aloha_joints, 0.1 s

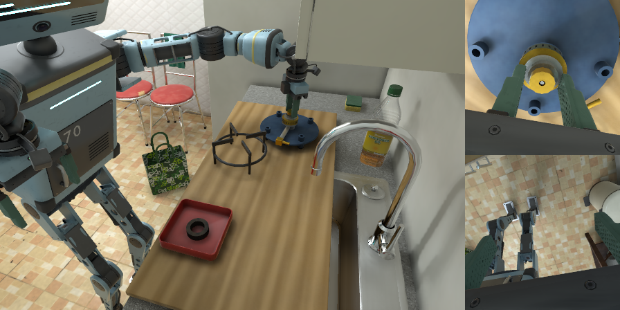R joints 5 133 31 127 132 -75 48, 334 -274 265, 0 0 -100, 0 -100 0, 110. L joints 114 42 -99 47 -84 91 -135, 610 456 128, -1 0 -100, 64 -77 -1, 37. Torso joints 473. Base. Camera 819 -487 669, -34 71 -62, 91 41 -2
[1.996, 0.729, -1.725, 0.822, -1.458, 1.593, -2.365, 0.34, 0.088, 2.324, 0.544, 2.210, 2.301, -1.317, 0.837, 1.00, 0.473, 0.000, 0.000, 0.000]

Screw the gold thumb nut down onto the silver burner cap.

[1.998, 0.737, -1.724, 0.840, -1.461, 1.591, -2.370, 0.36, 0.088, 2.324, 0.544, 2.210, 2.301, -1.317, 0.838, 1.00, 0.473, 0.000, 0.000, 0.000]
